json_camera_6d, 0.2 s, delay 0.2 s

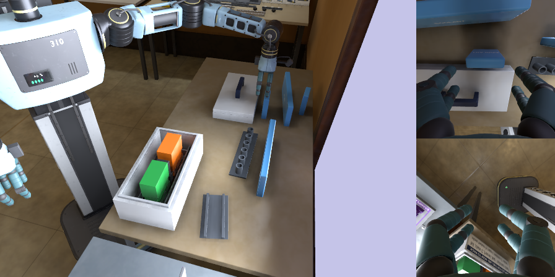R -466 123 681, 0 75 67, -56 -55 62, 41, tips 19 -29 131, 19 29 131, -19 29 131, -19 -29 131. L 226 -212 1136, 0 74 67, -24 65 -72, 91, tips 18 54 131, 19 -54 131, -19 -54 131, -19 53 131. Base. Camera 735, 0 -75 -66
{"right": {"position": [-0.466, 0.123, 0.681], "rotation": [-0.832, 0.367, -0.417, -0.555, -0.554, 0.620], "gripper": 0.041, "thumb": [0.019, -0.029, 0.131], "index": [0.019, 0.029, 0.131], "middle": [-0.019, 0.029, 0.131], "ring": [-0.019, -0.029, 0.131]}, "left": {"position": [0.226, -0.212, 1.136], "rotation": [0.970, 0.165, -0.180, -0.244, 0.647, -0.722], "gripper": 0.091, "thumb": [0.018, 0.054, 0.131], "index": [0.019, -0.054, 0.131], "middle": [-0.019, -0.054, 0.131], "ring": [-0.019, 0.053, 0.131]}, "base": [0.000, 0.000, 0.000]}

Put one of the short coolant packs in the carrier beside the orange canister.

{"right": {"position": [-0.466, 0.123, 0.681], "rotation": [-0.832, 0.368, -0.416, -0.556, -0.554, 0.620], "gripper": 0.041, "thumb": [0.019, -0.029, 0.131], "index": [0.019, 0.029, 0.131], "middle": [-0.019, 0.029, 0.131], "ring": [-0.019, -0.029, 0.131]}, "left": {"position": [0.225, -0.180, 1.164], "rotation": [0.970, 0.164, -0.181, -0.244, 0.647, -0.722], "gripper": 0.092, "thumb": [0.018, 0.054, 0.131], "index": [0.019, -0.055, 0.131], "middle": [-0.019, -0.054, 0.131], "ring": [-0.019, 0.053, 0.131]}, "base": [0.000, 0.000, 0.000]}
